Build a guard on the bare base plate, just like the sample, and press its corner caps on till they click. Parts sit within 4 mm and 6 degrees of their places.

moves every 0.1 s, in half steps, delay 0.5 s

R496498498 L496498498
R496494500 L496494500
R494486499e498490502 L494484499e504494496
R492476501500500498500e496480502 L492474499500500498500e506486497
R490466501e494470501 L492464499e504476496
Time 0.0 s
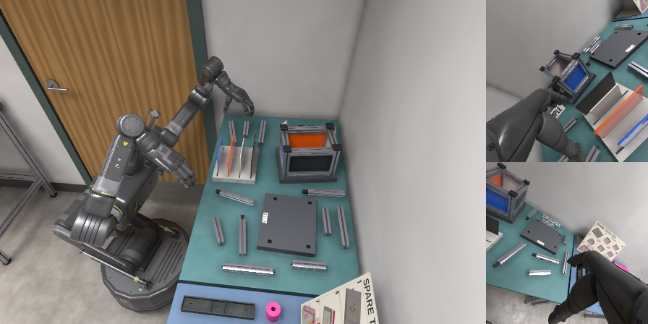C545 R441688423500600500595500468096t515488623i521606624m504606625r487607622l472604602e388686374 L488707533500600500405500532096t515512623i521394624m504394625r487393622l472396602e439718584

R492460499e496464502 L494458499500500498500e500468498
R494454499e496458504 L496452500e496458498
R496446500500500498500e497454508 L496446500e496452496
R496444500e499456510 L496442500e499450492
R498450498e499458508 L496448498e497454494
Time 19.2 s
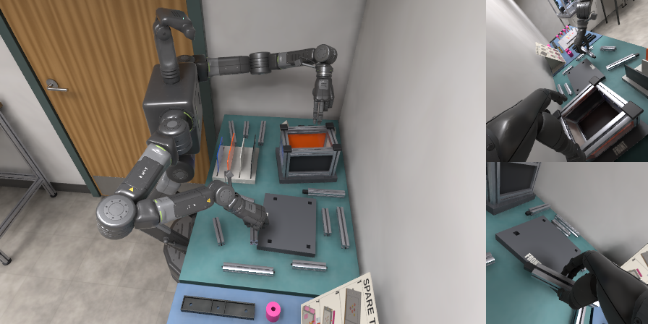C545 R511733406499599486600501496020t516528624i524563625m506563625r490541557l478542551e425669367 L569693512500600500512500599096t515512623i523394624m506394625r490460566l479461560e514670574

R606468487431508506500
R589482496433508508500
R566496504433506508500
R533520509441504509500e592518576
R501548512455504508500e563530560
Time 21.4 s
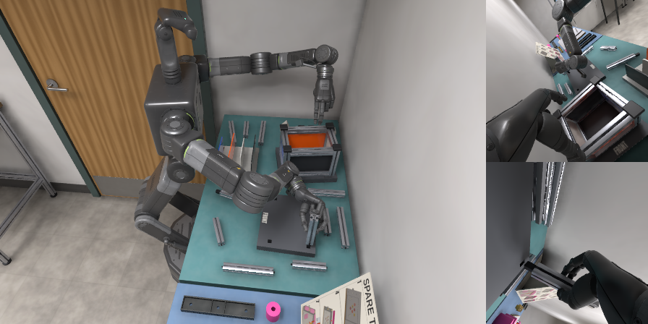C545 R552731399483526405598500483020t516528624i524563625m506563625r490542556l478542551e501674394 L569693512500600500512500599096t515512623i523394624m506394625r490460566l479461560e514670574

R498508502
R498508502
R498508502
R498512502
R498496502500500500500
Rt505518495
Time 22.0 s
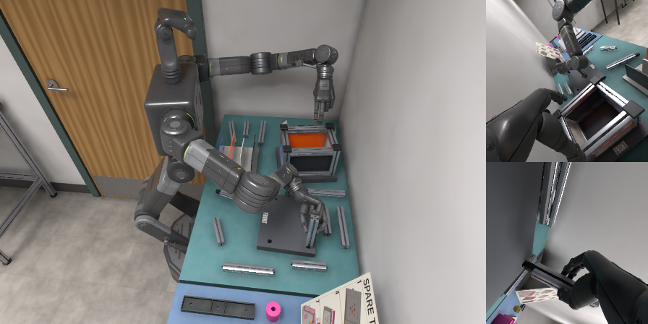C545 R552733399485524404599502485020t515528624i524563625m506563625r490543556l478542551e501675395 L569693512500600500512500599096t515512623i523394624m506394625r490460566l479461560e514670574

hold
hold
hold
hold
R498492502
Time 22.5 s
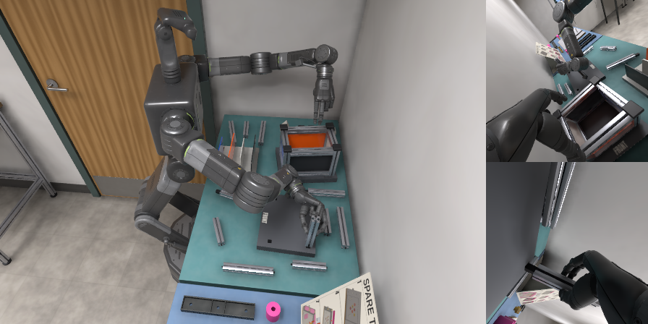C545 R552733399485523404599501485020t514528624i524563626m506563625r490543556l478542551e502676395 L569693512500600500512500599096t515512623i523394624m506394625r490460566l479461560e514670574

R498486500
R498484502
R498486504500502502500
hold
R498494502
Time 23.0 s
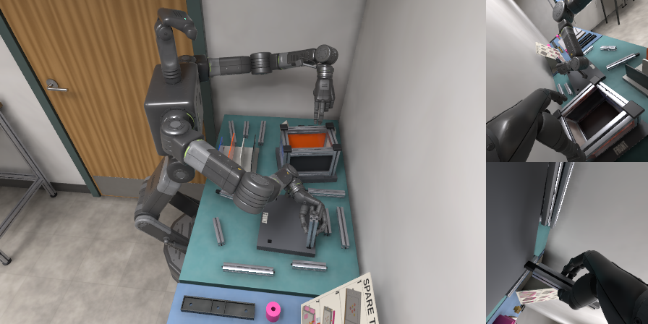C545 R552733399485524404599501485020t515528624i524563626m506562625r490543556l478542551e501676395 L569693512500600500512500599096t515512623i523394624m506394625r490460566l479461560e514670574

hold
hold
R498498502502498502500
R498498504504498504500
R498500504504498504500
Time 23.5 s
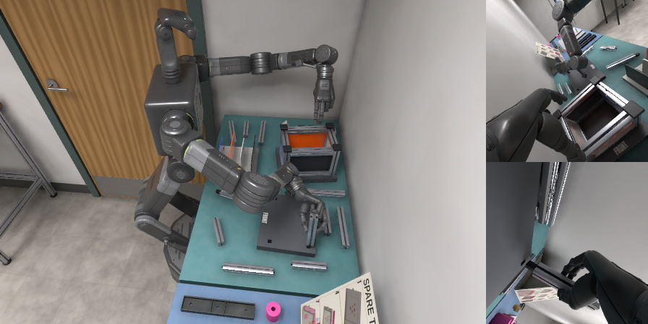C545 R552731399484523404599502484020t515528624i524563626m506562625r490543556l478542551e501675394 L569693512500600500512500599096t515512623i523394624m506394625r490460566l479461560e514670574

R498502502
R498504502
R498504502500500500500
R498506502
R498508502
R498508502
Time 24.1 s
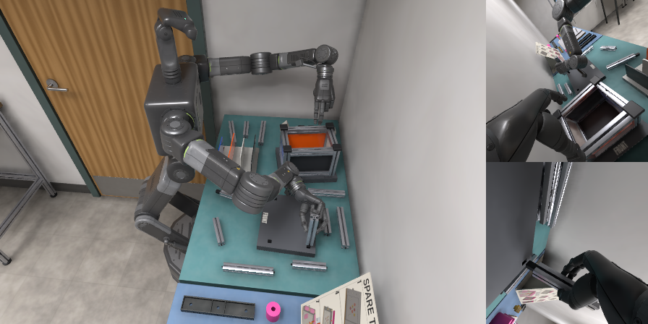C545 R552732399484525404599505485020t515528624i524563626m506562625r490543556l478542551e501674394 L569693512500600500512500599096t515512623i523394624m506394625r490460566l479461560e514670574

R498508502
R498508502
R498510502
R498510502
R498508504
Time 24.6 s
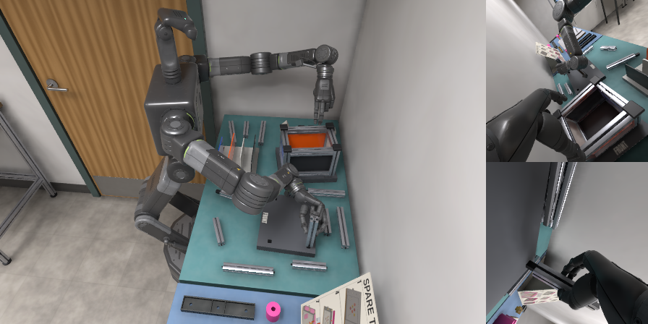C545 R552735399484525405599505485020t515528624i524563626m506562625r490543556l478542551e501676394 L569693512500600500512500599096t515512623i523394624m506394625r490460566l479461560e514670574

R498508504
R498508502
R498508502
hold
hold
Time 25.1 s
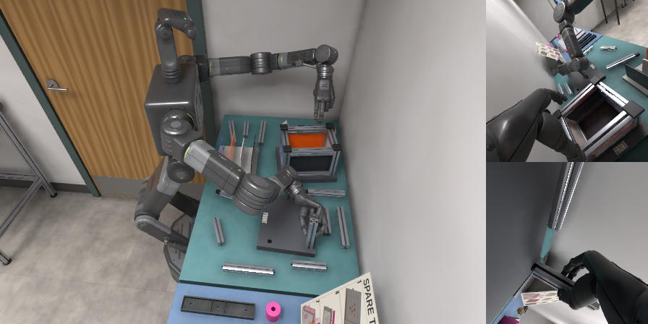C545 R552738399484525404599505485020t515528624i524563626m506562625r490543556l478542551e501678395 L569693512500600500512500599096t515512623i523394624m506394625r490460566l479461560e514670574

hold
Rt502512497i499493498m500495498 L473500486500502502500t500496501i500507501m500504500
R498498504t500502500i500499500m500499500 L449502467500506504500t500490501i500513501m500510500
R497498506t500499500i500501500m500501500 L422506449501508506500t500489501i501514501m500512500
R497494510t500499500i500502500m500502500 L409508440501508508500t500487500i501512500m500512500
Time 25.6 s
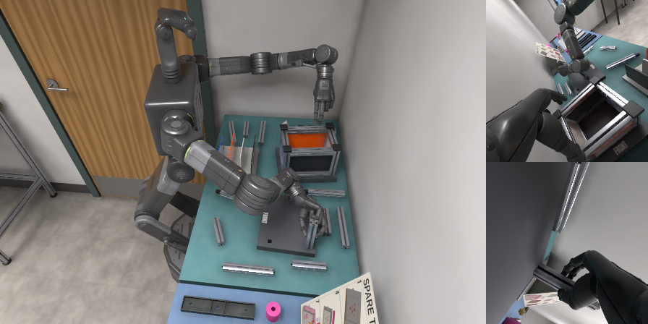C545 R552739400484525404599505485020t515528624i524563626m506562625r490543556l478542551e502679396 L569693512500600500512500599096t515512623i523394624m506394625r490460566l479461560e514670574

R502482528t500499500i500502500m500502500 L397510433501508508500t500488500i500511500m500512500
R506462547502500500500t500498500i500502500m500502500e520484522 L394510432501508508500t500487500i500504500m500512500e499524492
R505426555508496499500t500493500i500507500m500508500r500499502l500499502e511460507 L392512432501510508500t500494500i500504500m500505500e499520484
R500392546518490498500t501491500i500510500m500511500r500497504l500499503e490440479 L394514432501510510500t500495500i500503500m500505500e500520474
R487370529534484497500t501494500r500498506l501498506e453428442 L394516430501510510500t500492500i500505500m500504500r500499499l500500499e501522466
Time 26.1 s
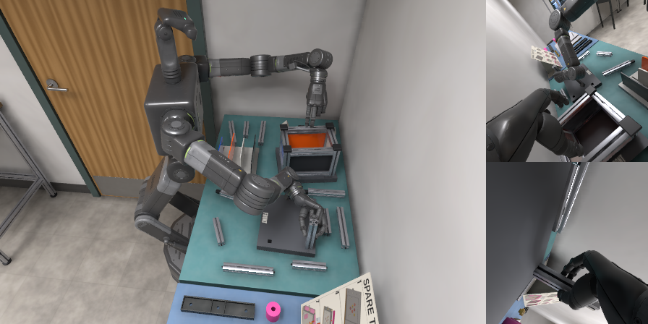C545 R552739400484525404599505485024t514526625i524565626m506564626r490543556l478542551e502679396 L556694503497600501516499599077t515500624i524410626m506406625r490460566l479461560e514675575

R471370509551480496500r500499504l500499504e417432414 L392520428501510510500t500499500i500501500m500502500r500499500l500501500
R449390481558476497500l500500503 L394524428501510508500t500492499i500505499m500504499l500500499
R433416458562472499500r500500502l500500502 L396526431501510508500t500503500i500499500m501500500r500500501l500500501
R421446441564472504500 L399536433501510510500i500499500
R416464432564472508500r500500502 L403544437501508508500e498516452
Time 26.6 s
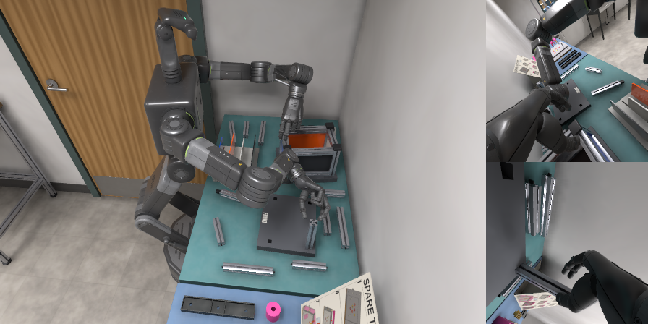C545 R553720411491538408600506493042t515518625i524575626m506575626r490540560l478541554e501668393 L529698485490599503524499597053t515487624i524419626m506418625r490460566l479461559e514681570

R414480426565472512500r500500502l500500501 L411562442501508508500m500499500e503492464
R414492424565472514500r500500502 L422578451501510508500e507470470
R416504422563472516500e337558510 L443596463501508508500e502478474
R420518423561472517500l501499501e378550519 L462610475501506506500e494516475
R443544441553476515500e426534518 L481614488500504504500
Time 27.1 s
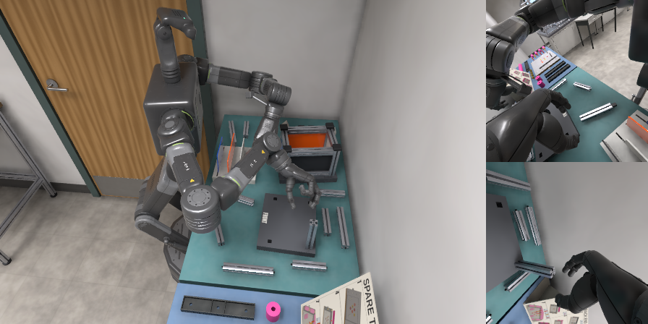C545 R535703400508583445598504521044t515518625i524576626m506576626r490540564l478540558e457664368 L500708465482598507533499594053t515487624i524419625m507419625r490460566l478461560e513687558

R467560461541482514500e465518509 L494606495500504504500e479572488
R485546483523490510500 L500588500
R497518494 L502568502
L502538504
hold
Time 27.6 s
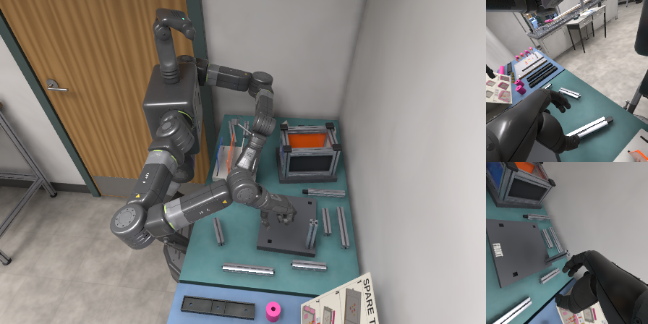C545 R517707385504599490590501543044t515518625i524576626m506576626r490540566l479539559e421677369 L488731457477597510539499592053t515487624i524419625m507419625r490460566l478461560e513688552

L500500502
R500500502
hold
hold
hold
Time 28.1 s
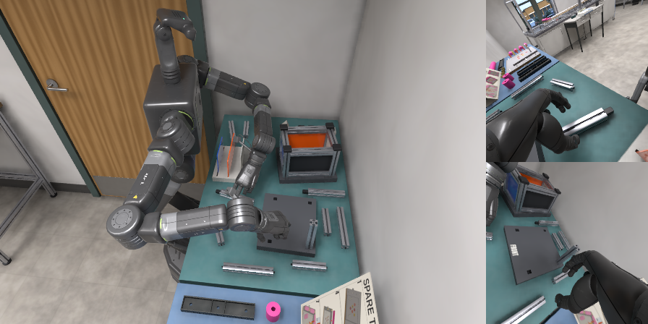C545 R515713383500600500588500547044t515518625i524576626m506576626r490540566l479539559e420678369 L488746457477597510540500592053t515487624i524419625m507419625r490460566l478461560e510697551

R502498504 L502498502
L504500502
R502500504
hold
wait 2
L498520502t500495500i500505500m500505500
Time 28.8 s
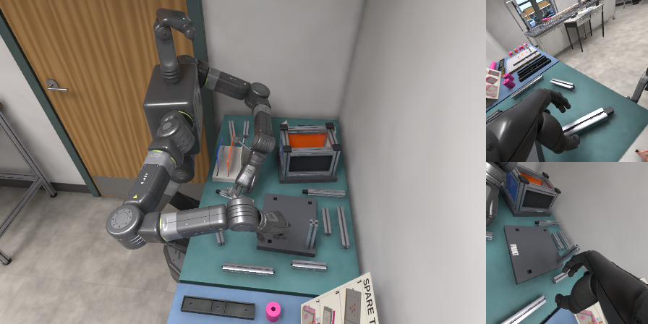C545 R515713383500600500588500547044t515518625i524576626m506576626r490540566l479539559e420678369 L489746457477597510540500592053t515487624i524419625m507419625r490460566l478461560e510697551

L498540502
L498552502t500495500i500505500m500505500
L500546500t500496500i500505500m500505500
L500534502t500496500i500505500m500505500e483532492
L500522502t500496500i500505500m500505500e484530495
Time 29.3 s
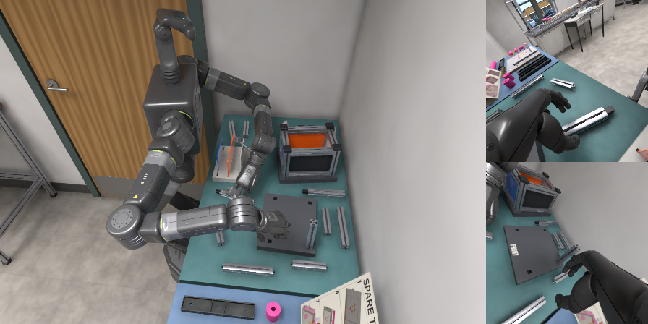C545 R516713383500600500588500547044t515518625i524576626m506576626r490540566l479539559e420677369 L489749457477597510540500592049t515485624i524421625m507421625r490460566l478461560e509698551

L502512502t500496500i500505500m500505500
L502504502500500500500t500496500i500505500m500505500
L500498502t500496500i500505500m500505500
Lt500496500i500505500m500505500
Lt500495500i500505500m500505500
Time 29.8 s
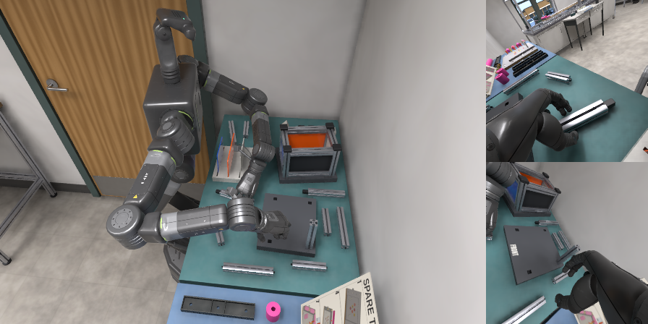C545 R516713383500600500588500547044t515518625i524576626m506576626r490540566l479539559e420677369 L488759457476597510540500592035t515479624i524429625m506429625r490460566l478461560e505706550

Lt500495500i500506500m500505500
Lt500499500i500501500m500501500
Lt500492498i499504498m500503498r500500499l501500499
Lt501485496i499507498m499506497r500500497l501500497
Lt501481494i498509497m499508496
